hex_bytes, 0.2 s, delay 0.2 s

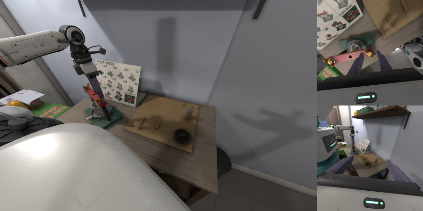R 424 141 -62, -55 19 81, 83 6 55, 128. L -314 321 461, 0 100 1, 67 0 -74, 50. Base. Head 43 41. Camera 551, 0 66 75, 100 0 0

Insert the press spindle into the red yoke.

800800800800800800000A2E9707BC97E9907258BD800800800800800
